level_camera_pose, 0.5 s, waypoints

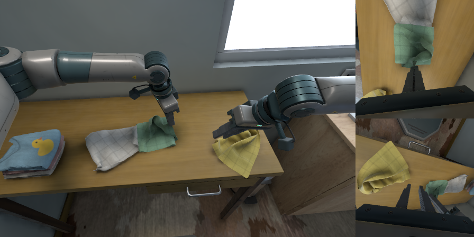R 142 466 336, -40 88 27, -91 -34 -23, 28. L -27 523 438, 13 99 9, -44 -2 90, 2. Base. Head -5 49. Camera 1423, 0 75 66, 100 0 0
R536616334460588527409466477028 L493631360513599509456498590002 B500500500 E500500

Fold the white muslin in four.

L489628355519597517432501573000
